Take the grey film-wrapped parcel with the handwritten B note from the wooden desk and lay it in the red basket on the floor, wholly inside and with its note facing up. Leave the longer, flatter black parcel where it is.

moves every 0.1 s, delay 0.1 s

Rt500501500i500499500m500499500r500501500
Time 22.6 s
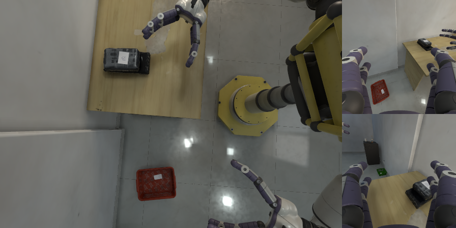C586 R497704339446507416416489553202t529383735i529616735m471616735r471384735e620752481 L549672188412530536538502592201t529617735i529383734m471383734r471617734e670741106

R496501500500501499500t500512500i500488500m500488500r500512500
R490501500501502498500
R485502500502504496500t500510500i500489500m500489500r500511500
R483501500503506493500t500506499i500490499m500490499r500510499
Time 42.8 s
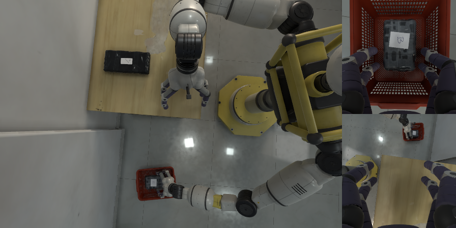C586 R517730284503591459400500493163t529406735i529594735m471594735r471406735e528722412 L480924126458591494491503600140t529583735i529417735m471418735r471584735e619790132

L503457500t500499500
L505451500
L507449500
L510450501
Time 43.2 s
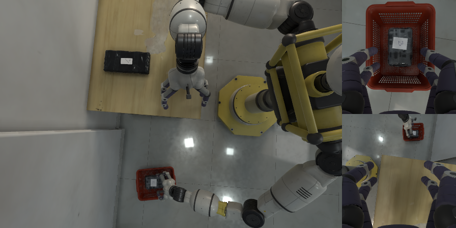C586 R517730284503591459400500493163t529406735i529594735m471594735r471406735e528722412 L482905126458590493491503600138t529582735i529418735m471418735r471582735e625782120

L510451500
L510454500
L510462501
L508474501
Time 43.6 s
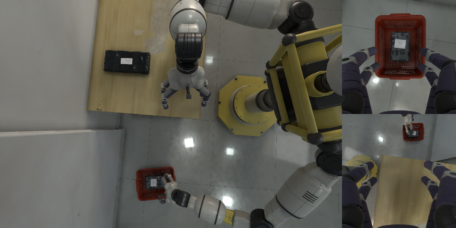C586 R517730284503591459400500493163t529406735i529594735m471594735r471406735e528722412 L487887127458590494491503600138t529582735i529418735m471418735r471582735e632773110

L505482500
L503491500
L501497500
hold
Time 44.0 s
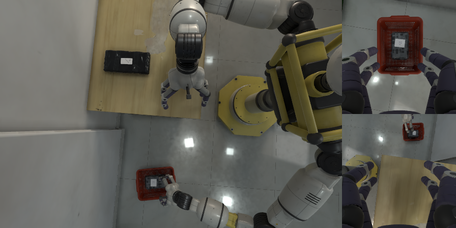C586 R517730284503591459400500493163t529406735i529594735m471594735r471406735e528722412 L488882127458591494492502600138t529582735i529418735m471418735r471582735e634771108

hold
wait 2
L501501500
hold
hold
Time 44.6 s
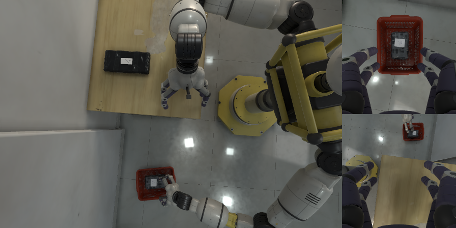C586 R517730284503591459400500493163t529406735i529594735m471594735r471406735e528722412 L488882127459591495492502600138t529582735i529418735m471418735r471582735e633771108

hold
hold
hold
hold
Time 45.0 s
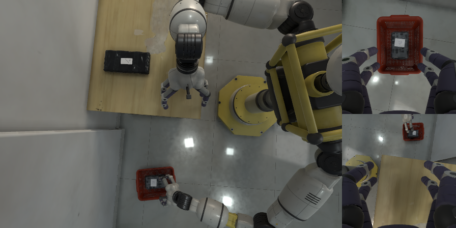C586 R517730284503591459400500493163t529406735i529594735m471594735r471406735e528722412 L488882127459591495492502600138t529582735i529418735m471418735r471582735e634771108

hold
hold
hold
hold
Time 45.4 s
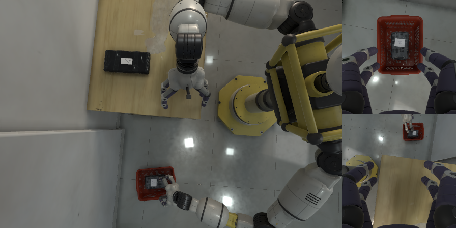C586 R517730284503591459400500493163t529406735i529594735m471594735r471406735e528722412 L488882127459591495492502600138t529582735i529418735m471418735r471582735e634771108

done
